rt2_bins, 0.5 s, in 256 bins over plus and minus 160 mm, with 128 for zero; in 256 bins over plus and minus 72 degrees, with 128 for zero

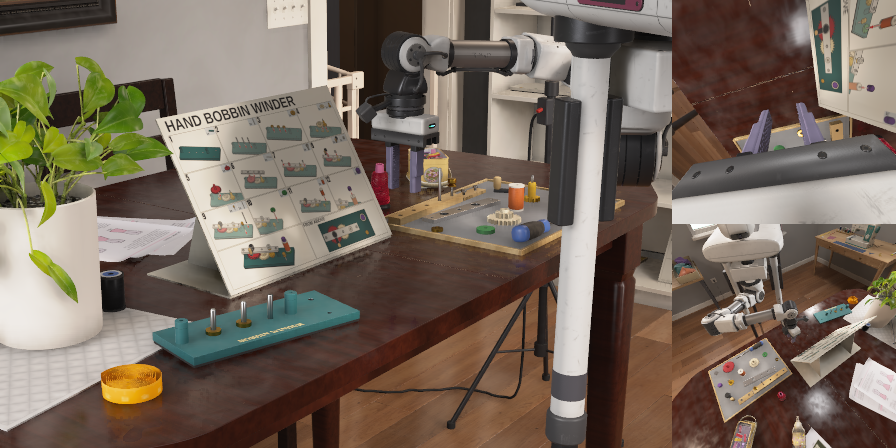R 558 213 124, 0 0 -100, 88 47 0, 36. Base. Camera -1139 999 583, 90 -35 -27, -37 -93 -1

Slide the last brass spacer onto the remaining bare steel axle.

0 176 62 101 128 128 124 172 128 128 128
